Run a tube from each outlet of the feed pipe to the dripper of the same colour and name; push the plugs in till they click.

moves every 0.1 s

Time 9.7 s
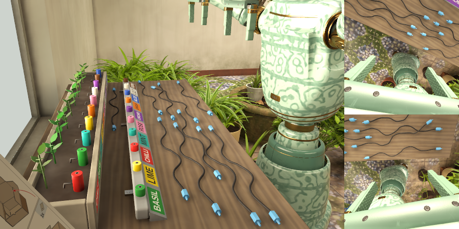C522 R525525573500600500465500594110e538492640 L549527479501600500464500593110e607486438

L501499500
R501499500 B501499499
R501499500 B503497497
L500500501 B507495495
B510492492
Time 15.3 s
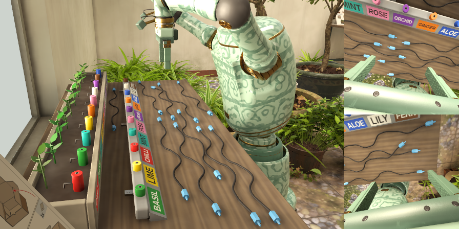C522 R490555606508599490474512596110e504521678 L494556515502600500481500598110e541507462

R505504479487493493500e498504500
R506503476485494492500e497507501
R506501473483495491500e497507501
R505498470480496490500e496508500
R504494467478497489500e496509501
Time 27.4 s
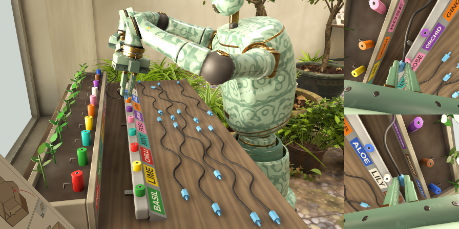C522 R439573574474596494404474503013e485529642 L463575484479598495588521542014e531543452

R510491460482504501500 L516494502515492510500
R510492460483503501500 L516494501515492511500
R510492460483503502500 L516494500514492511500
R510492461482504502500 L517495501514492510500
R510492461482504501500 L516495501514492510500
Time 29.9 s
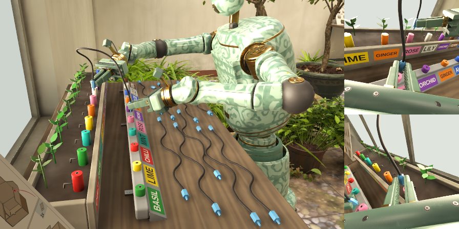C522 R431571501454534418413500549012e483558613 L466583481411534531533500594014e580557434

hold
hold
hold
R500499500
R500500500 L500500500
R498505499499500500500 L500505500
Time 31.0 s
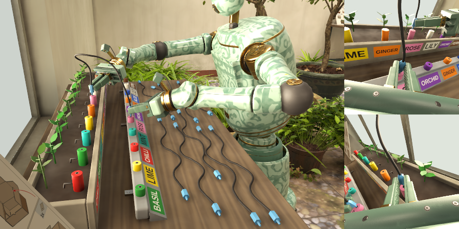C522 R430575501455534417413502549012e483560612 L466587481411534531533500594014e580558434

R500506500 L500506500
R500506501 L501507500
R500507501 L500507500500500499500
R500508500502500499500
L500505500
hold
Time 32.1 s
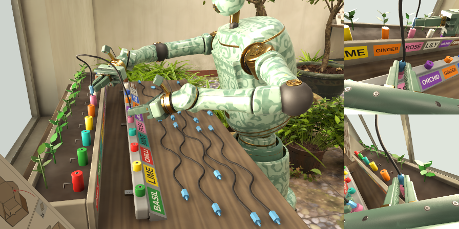C522 R430575501454532417413501549012e483562612 L466588481411533531533500594014e580559434

L500516500499500496500
L500519500499499495500
L500521500499499494500
L501519500
L501518500
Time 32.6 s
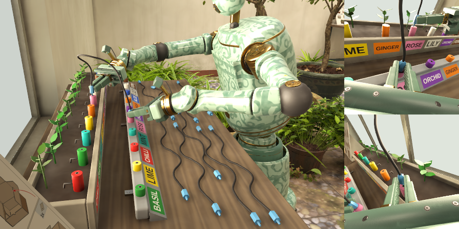C522 R430575501454532417413501549012e483562612 L466590481411534531533500595014e579560434

hold
L501512500499500496500
L501506500500500498500
L500502500500501499500
L500498501500501500500
hold
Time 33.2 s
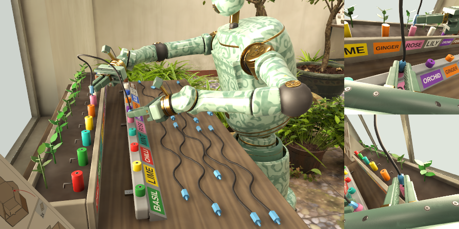C522 R430575501454532417413501549012e483562613 L466590481411534531533500594014e579559434

L501497501500500501500
hold
hold
R500500500
R500493500501500500500
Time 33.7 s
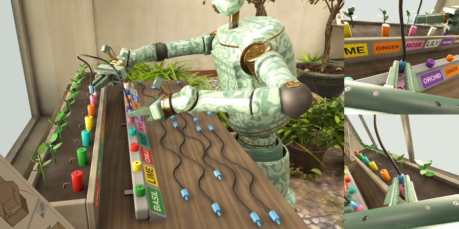C522 R430575501455533417413501548012e483561613 L466590481411534531533500595014e580559434

R500490500
R501490501
hold
R501498501
hold
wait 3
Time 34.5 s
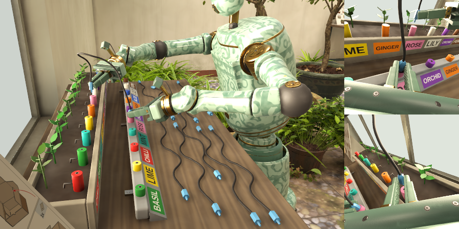C522 R429572501455533417413501548012e483559613 L466590481411534531533500594014e580559434

R502499501
hold
hold
hold
R501504502502500500500
R501508502503500499500
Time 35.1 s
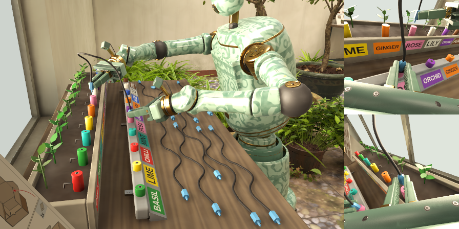C522 R430573501455534418413500548012e483559613 L466590481411534531533500594014e580559434

R501508501
R502506500501500500500
R502506501501500500500
R501506501
R500506501
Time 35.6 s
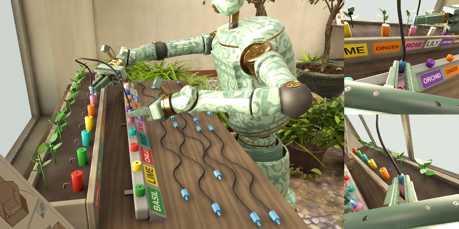C522 R430576501455536418412500548012e483560613 L466590481411534531533500594014e580559434

hold
R500505501
hold
hold
R500503501 L501499500500500500500
L501501500500500499500
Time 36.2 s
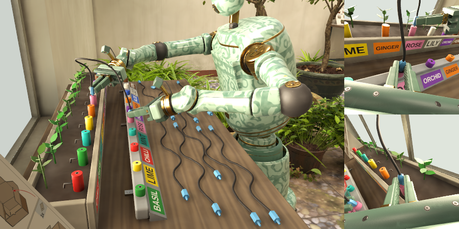C522 R430577501455535418412500548012e483561613 L466590481411534531533500594014e579559434

R500507502502500499500 L501504500
R500512502503500498500 L501506500500500498500
R500516502 L501510499499500497500
R500519501505501498500e500500498 L501513499499499496500
R499521500506501497500 L501516499499499495500
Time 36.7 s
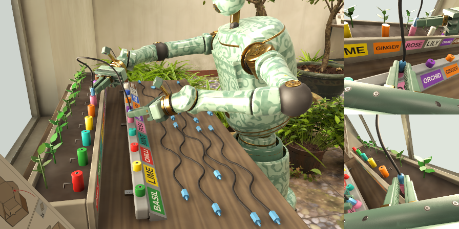C522 R430578502455536418413500549012e483561612 L466590481411534531533500595014e579560434

R498520500 L501518500
R498520500505500497500
R498518500 L501517500
R498510499503500498500 L501512500499500496500
R499504499501500499500 L501507500500501498500
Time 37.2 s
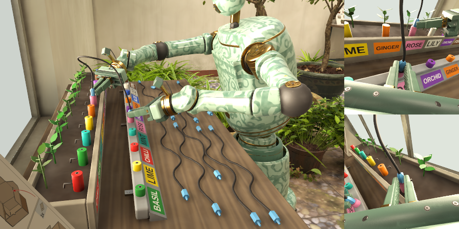C522 R430579502455537419413500549012e483561612 L466590481411534530532500595014e579560434

R499499499499500500500 L501503500500501499500
R499494499498500501500 L501499500500500500500
hold
R499493499 L501498500
hold
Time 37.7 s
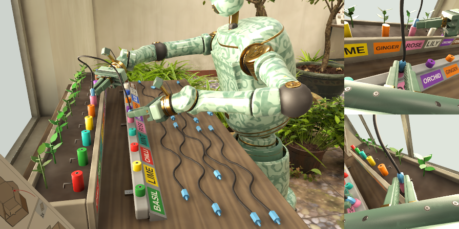C522 R430579502455537419412500548012e483561613 L466590481411534531533500595014e580560434

hold
hold
R500496500500500501500
R501498501503500501500
R501501502
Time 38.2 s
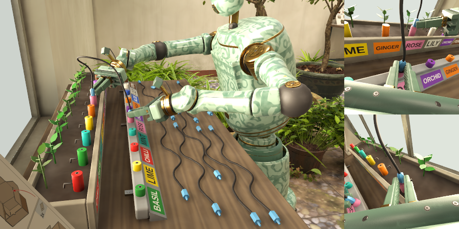C522 R430579502455539420412499548012e483560613 L466590481411534531533500595014e580559434

R501502502501500500500
R501499501500500500500
R501497501
R501496501499500501500
hold
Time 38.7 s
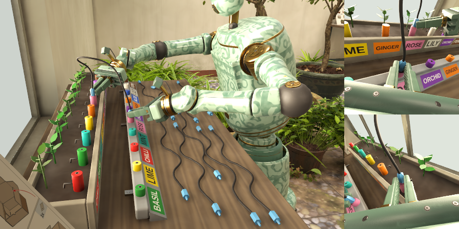C522 R430579502455539420412498548012e483560613 L466590481411534531533500594014e580559434

hold
R501496501499500500510
R501496501499500500508
hold
hold
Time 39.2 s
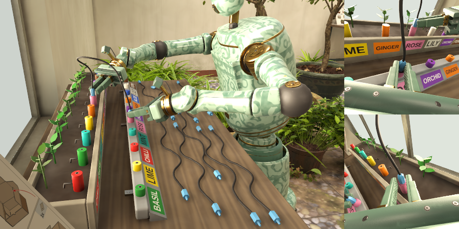C522 R430578502455539419412499548020e483559613 L466590481411534531533500595014e580559434

hold
hold
R501498500
R501496500
hold
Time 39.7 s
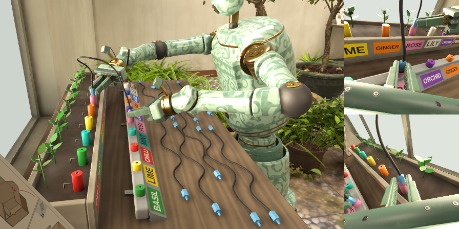C522 R430577502455539419412499548020e483559613 L466590481411534531533500595014e580559434

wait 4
R501498500
hold
hold
hold
R501499500500501501480
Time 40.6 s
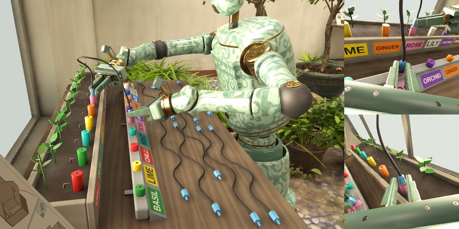C522 R430577502455539419412499548020e483559613 L466590481411534531533500595014e580559434

hold
R501499500500500500500
hold
hold
hold
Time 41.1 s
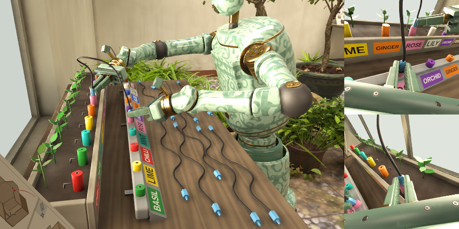C522 R430577502454538420413498549012e483559613 L466590481411534531533500595014e580559434

R501501500506500497500
R502502500510501494500
R502504501508501495500
R502507501504500498500
R501511501503500498500
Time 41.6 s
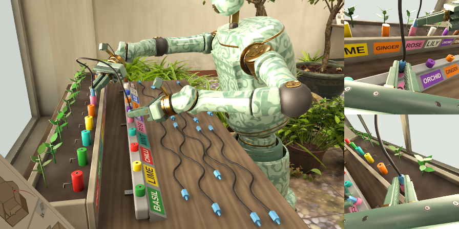C522 R430577502456548424413498549012e483555610 L466590481411534531533500595014e579560434

R501515501504500498500
R500518500504500497500
R500520501505500497500
R500519501
R500515500
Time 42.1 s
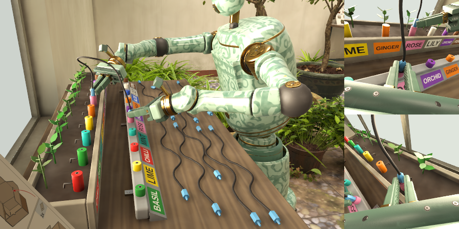C522 R430578502456549425413498549012e484555609 L466590481411534530532500595014e579560434

R500508500502500499500
R501501500500500500500e499497501
R501496500499500500500
R501492500498500501500
R502491500
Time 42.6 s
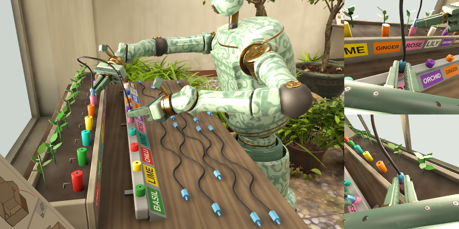C522 R430579502456549425413499549012e483554610 L466590481411534531533500594014e580560434

hold
hold
R502491500 L501498500500500501510
L501498500500500501507
hold
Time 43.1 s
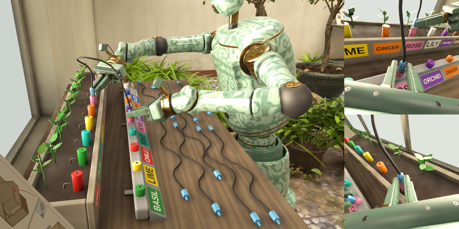C522 R430578502456549425413498549012e483554610 L466590480411534531533500594021e580559434

hold
hold
hold
hold
hold
hold
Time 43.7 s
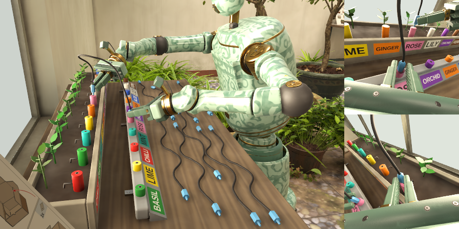C522 R431575502456547423413499549012e483554610 L466590480411533531533500594021e580559434

hold
L502499501
hold
hold
L499493500
